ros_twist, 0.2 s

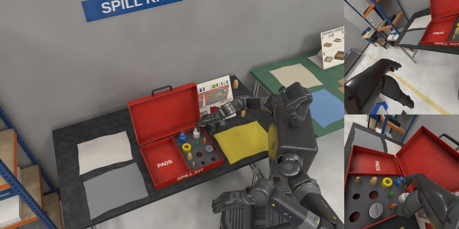R 424 -149 181, 10 10 -99, 99 -9 9, 59, tips 15 10 124, 24 83 125, 7 84 125, -10 40 66, -22 39 60. L 268 397 337, 0 0 -100, -100 0 0, 96, tips 15 12 123, 21 -106 124, 4 -106 125, -13 -107 122, -28 -104 102. Base. Camera 341 983 1484, 17 -68 -71, -98 -19 -5

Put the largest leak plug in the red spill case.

right_twist: {linear: {x: -0.047, y: -0.178, z: 0.034}, angular: {x: -0.01, y: 0.10, z: 0.08}}
right_gripper: {position: 0.059}
right_thumb: {thumb_x: 0.000, thumb_y: 0.000, thumb_z: 0.000}
right_index: {index_x: 0.000, index_y: 0.000, index_z: 0.000}
right_middle: {middle_x: 0.000, middle_y: 0.000, middle_z: 0.000}
right_ring: {ring_x: 0.000, ring_y: 0.000, ring_z: 0.000}
right_little: {little_x: 0.000, little_y: 0.000, little_z: 0.000}
left_twist: {linear: {x: -0.001, y: -0.002, z: 0.001}, angular: {x: 0.00, y: 0.00, z: 0.00}}
left_gripper: {position: 0.096}
left_thumb: {thumb_x: 0.000, thumb_y: 0.000, thumb_z: 0.000}
left_index: {index_x: 0.000, index_y: 0.000, index_z: 0.000}
left_middle: {middle_x: 0.000, middle_y: 0.000, middle_z: 0.000}
left_ring: {ring_x: 0.000, ring_y: 0.000, ring_z: 0.000}
left_little: {little_x: 0.000, little_y: 0.000, little_z: 0.000}
cmd_vel: {linear: {x: 0.000, y: 0.000}, angular: {z: 0.00}}
